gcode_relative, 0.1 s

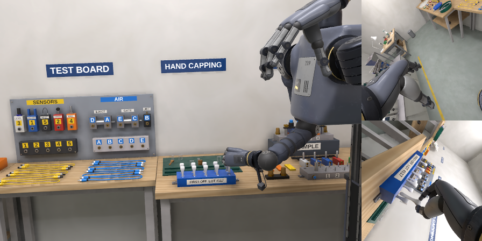R 286 -352 108, 1 -99 -12, 100 1 0, 6, tips 15 31 124, 16 60 125, 6 45 63, -10 43 56, -22 42 51. L 291 365 485, 0 0 -100, -100 0 0, 96, tips 15 12 123, 21 -106 124, 4 -106 125, -13 -107 122, -28 -104 102. Base. Camera 539 986 505, -4 -99 -17, -100 4 -4

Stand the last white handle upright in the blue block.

T1 G91 G1 X0.3 Y0.6 Z-2.2 A0.2 B-0.1 C-0.4 S0.0
